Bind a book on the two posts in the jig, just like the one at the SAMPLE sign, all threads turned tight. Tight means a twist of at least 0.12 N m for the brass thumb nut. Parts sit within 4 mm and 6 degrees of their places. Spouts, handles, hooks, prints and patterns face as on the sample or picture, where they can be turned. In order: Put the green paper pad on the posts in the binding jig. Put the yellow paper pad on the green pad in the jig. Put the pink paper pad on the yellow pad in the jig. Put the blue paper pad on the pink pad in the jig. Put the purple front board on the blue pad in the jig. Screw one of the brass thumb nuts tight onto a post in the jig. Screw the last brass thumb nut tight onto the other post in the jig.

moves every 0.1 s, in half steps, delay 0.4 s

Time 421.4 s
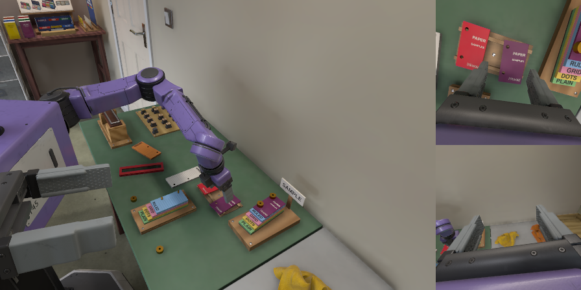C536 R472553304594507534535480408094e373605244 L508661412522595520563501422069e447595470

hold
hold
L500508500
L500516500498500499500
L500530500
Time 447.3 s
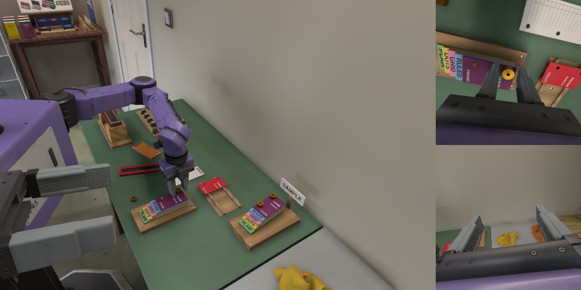C536 R472553304594507534535480409094e372605244 L472663415500600500582500558033e434610490

L500500500500626500500
L500500500500634500500
L500500500500634500500
L500500500500634500500
L500500500500634500504
L500500500500634500500
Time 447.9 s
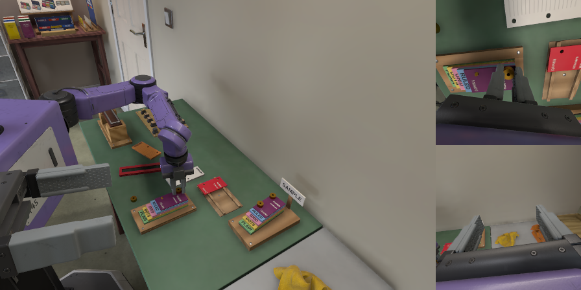C536 R472553304594507534535480409094e372605244 L472663415500600500599500517019e434609490

L500500500500634500500e499486502
L500500500500634500500
L500500500500634500500
L500500500500634500500
L500500500500634500500
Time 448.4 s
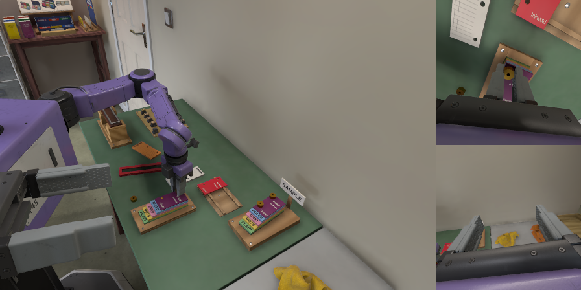C536 R472553304594507534535480408094e372605244 L472663415500600500563500423019e434603490

L500500500500634500500
L500500500500632500500
L500500500500632500500e499484497
L500500500500634500500
L500500500500634500500
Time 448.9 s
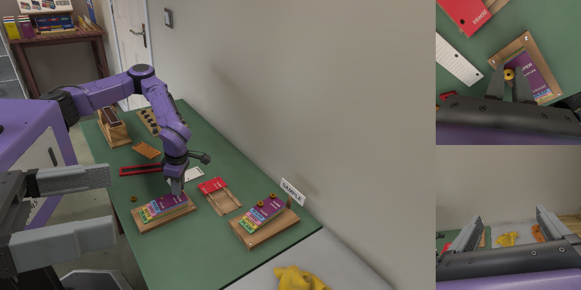C536 R472553304594507534535480409094e372605244 L472663415500600500465500406019e434599490

L500500500500634500500
L500500500500634500500
L500500500500634500500e499490502
L500500500500634500500
L500500500500634500500
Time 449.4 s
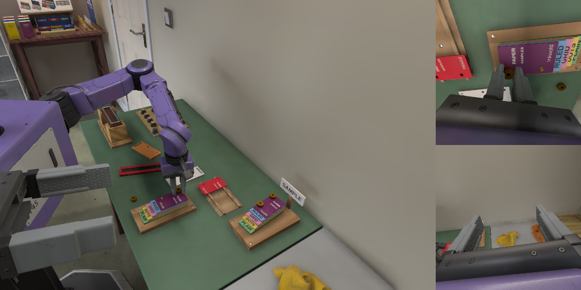C536 R472553304594507534535480409094e372605244 L472663415500600500401500483019e434595489

L500500500500634500500
L500500500500634500500
L500502500500634500500
L500502500500634500500
L500500500500626500500
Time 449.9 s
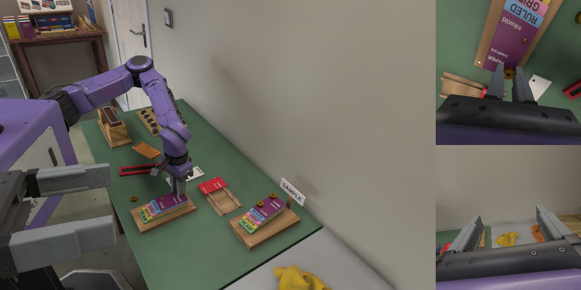C536 R472553304594507534535480409094e372604244 L472663415500600500436500577019e434591488

L500500500500586500500
L500500500500542500500
hold
hold
hold
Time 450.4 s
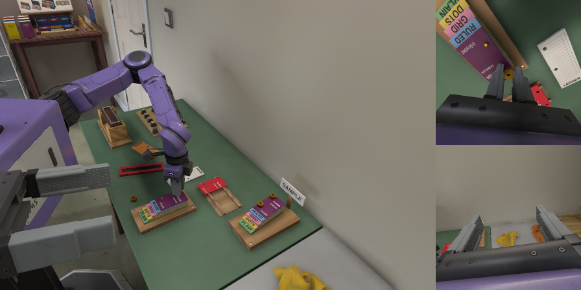C536 R472553304594507534535480408094e372605244 L472663415500600500534500594019e434587487

L499500502500454500514e500514504
L499500502500408500500
L500500500500374500500
L500500500500368500500
L500500500500366500500
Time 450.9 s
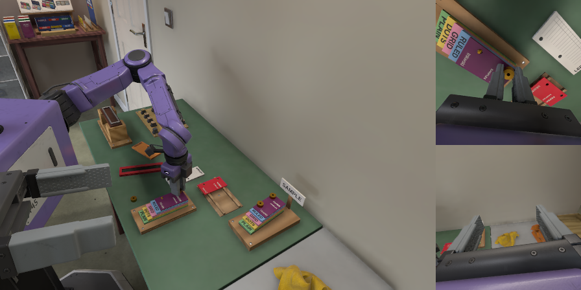C536 R472553304594507534535480409094e372605244 L472663415500600500550500586019e434586487

L500500500500366500500
L500500500500366500500
L500500500498366499500e499524509
L500500500498366499500
L500500500500366500500
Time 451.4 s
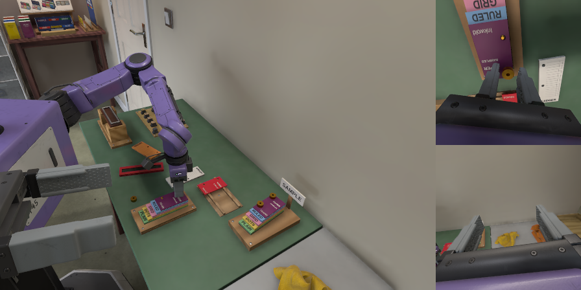C536 R472553304594507534535480409094e372605244 L472663415500600501467499594033e434590488

L500500500500368500500
L500500500500368500500
L500500500500368500500
L500500500500366500500
L500500500500366500500e499524506
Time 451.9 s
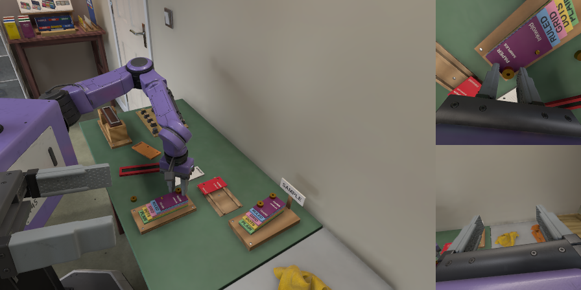C536 R472553304594507534535480409094e372604244 L472663415500600500402500519033e434594489

L500500500500366500500
L500500500500366500500
L500498500500366500500
L500500500500366500500
L500500500500368500500
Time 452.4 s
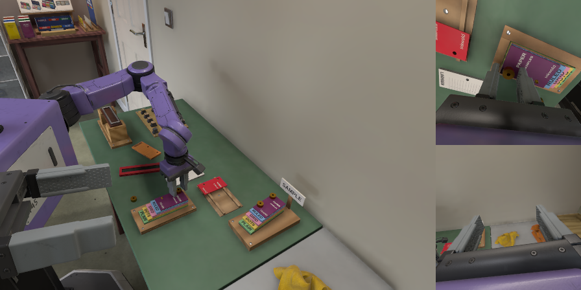C536 R472553304594507534535480409094e372604244 L472663415500600500434500425033e434597489

L500500500500368500500
L500500500502366501500e502524501
L500500500500366500500
L500500500500366500500
L500498500500368500500
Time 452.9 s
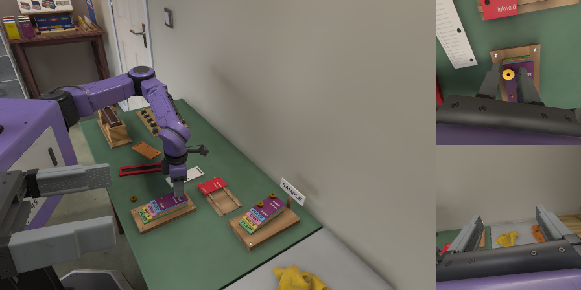C536 R472553304594507534535480409094e372604244 L472663415500600500532499405033e434602490

L500500500500368500500
L500500500500366500500
L500500500500374500500
L499500502500412500500
hold
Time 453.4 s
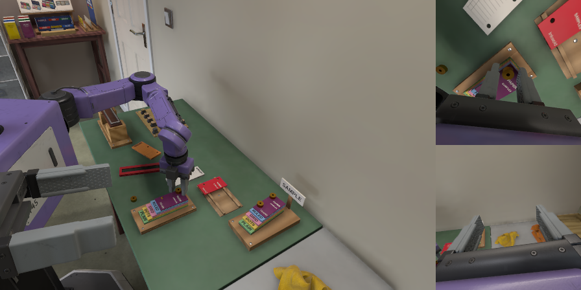C536 R472553304594507534535480409094e372605244 L472663415501600500598499480033e434607490

hold
hold
hold
L500500500500546500479e501498498
L500500500500592500500
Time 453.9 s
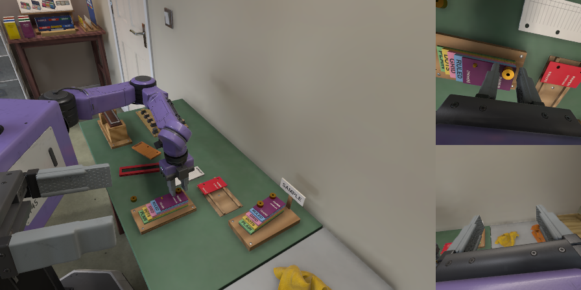C536 R472553304594507534535480409094e372605244 L472663415500600500583499556033e434610490

L500500500500626500500
L500500500500632500500
L500500500500634500500
L498500499502634501504
L498500499502634501500
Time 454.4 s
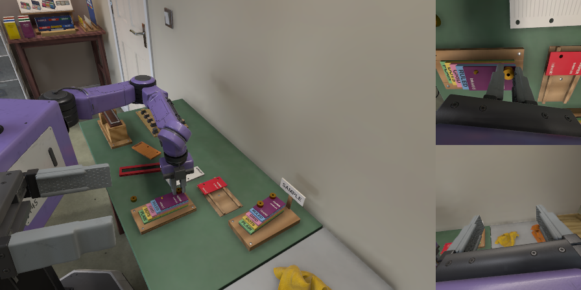C536 R472553304594507534535480409094e372605244 L472663415501600500597499525019e434610490

L498500499502634501500e502480497
L498500499500634500500
L500500500500634500500
L500500500500634500500
L499500502502634501500
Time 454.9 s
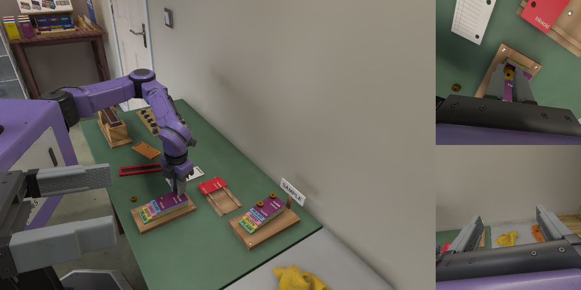C536 R472553304594507534535480408094e372605244 L472663415501600500571500429019e434604490

L499500502500634500500e500486500
L499500502501634498500
L500500500501634498500
L500500500501634498500
L500500500500634500500
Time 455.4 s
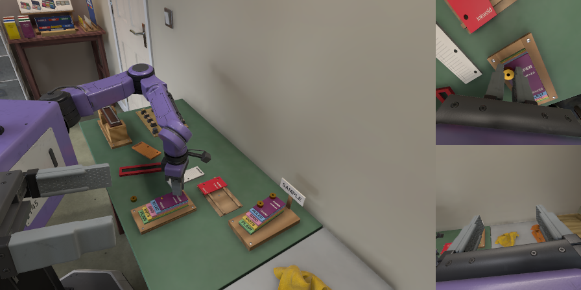C536 R472553304594507534535480409094e372605244 L472663415500600500474499403019e434599490

L500500500500634500500
L500500500501634498500e499488497
L502500501501634498500
L502500501500634500500
L502500501500634500500
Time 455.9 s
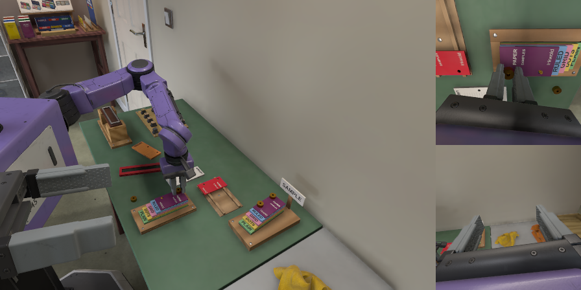C536 R472553304594507534535480408094e371604245 L472663415499600499403499474019e434595489

L502500501500634500500
L499500502500634500500
L500500500500634500500
L500500500500636500500
L500500500500636500500e500490496
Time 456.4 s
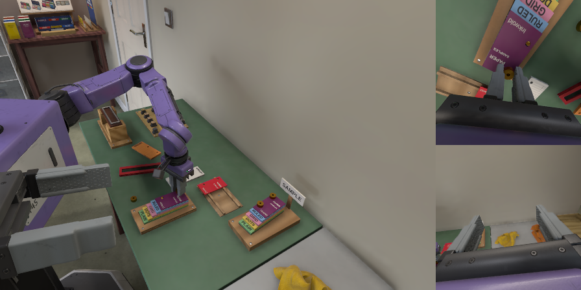C536 R472553304594507534535480408094e372605244 L472663415500600500429500570019e434592488

L500500500500628500500
L500500500500590500500
L500500500500546500500
hold
L500500500500504500500
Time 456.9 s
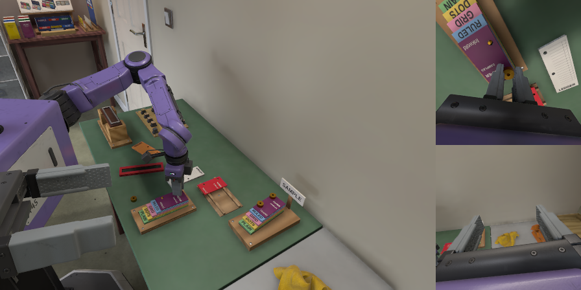C536 R472553304594507534535480409094e372605244 L472663415500600500524500597019e434588487

hold
hold
L500500500500502500514
hold
hold
hold
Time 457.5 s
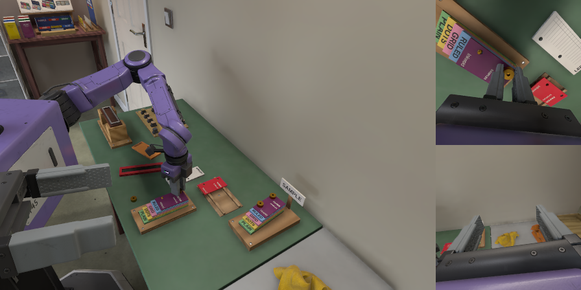C536 R472553304594507534535480409094e372605244 L472663415500600500551500586019e434587487

L500500500500492500500
L500500500500454500500
L500500500500410500500
L500500500500378500500
L500500500500368500500e500520507
L499500502500366500500
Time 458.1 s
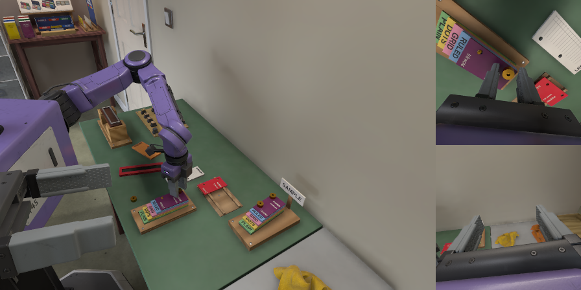C536 R472553304594507534535480409094e372605244 L472663415500600500551500586033e434587487

L499500502500366500500
L500500500500366500500
L498500499500374500500
L500500500500412500500
hold
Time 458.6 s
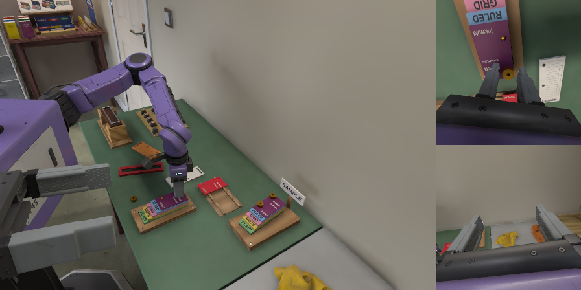C536 R472553304594507534535480408094e372605244 L472663415500600500468500595033e434590488

L500500500
hold
L500500500500500500500
hold
L500500500500500500467
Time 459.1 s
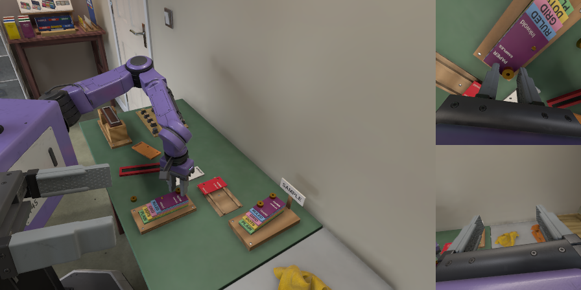C536 R472553304594507534535480409094e372605244 L472663415500600500410500543033e434592488

hold
hold
hold
L498500499500508500500
L498500499500546500500
L498500499500584500500
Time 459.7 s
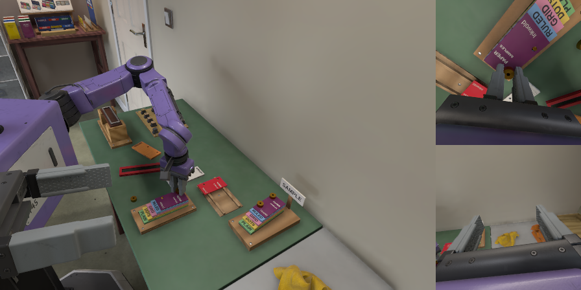C536 R472553304594507534535480409094e372605244 L472663415500600500409500542019e434592488

L498502499500580500500
hold
hold
hold
hold
L499500502500502500521
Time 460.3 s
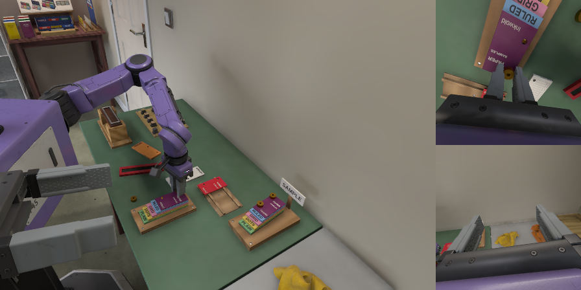C536 R472553304594507534535480409094e372605244 L472663415500600500432500573019e434590488

hold
hold
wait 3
L502500501
hold
L501496498
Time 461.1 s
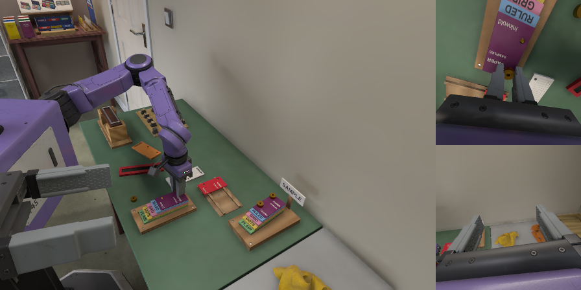C536 R472553304594507534535480408094e372605244 L472663415500600500434500575019e434590488

L500490500
L500482500
L500474500
L500472500
L500476500e496496502
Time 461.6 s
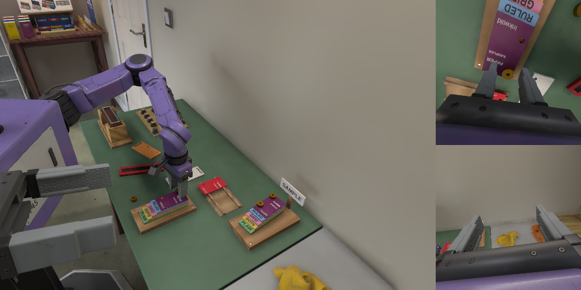C536 R472553304594507534535480409094e372605244 L472663415500600500434500575040e434590488

L500484500e498502503
L500492500
hold
hold
B500500501
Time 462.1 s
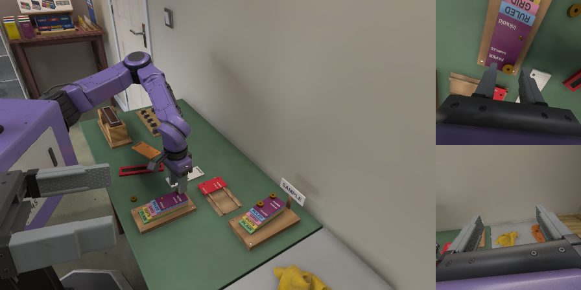C536 R472553304594507534535480409094e372605244 L472658415500600500434500575040e433588488

B500500509
B500500524
R501500503 L499500502 B500500542
L500500504 B500500556
R503500507 B501500566
B501500571
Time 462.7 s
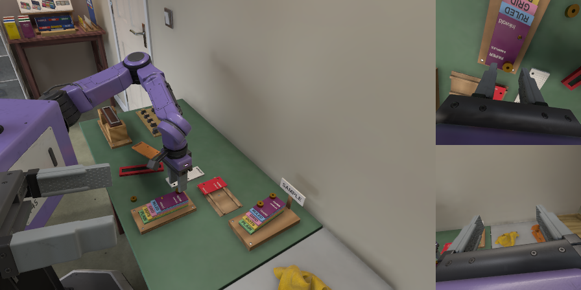C536 R472553305594507535535480409094e373605245 L472657416500600500434500575040e433589489

B501500572
B500500567
B501500557
B501500543
B501500527
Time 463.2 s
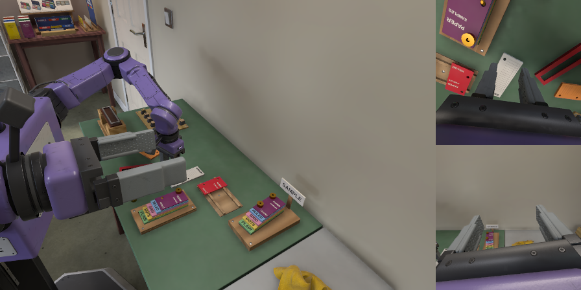C536 R485553328585507552553480417094e399604249 L462657437500600500420500561040e409589500

R500500496
L502500497
hold
R499500497 L501500498
hold
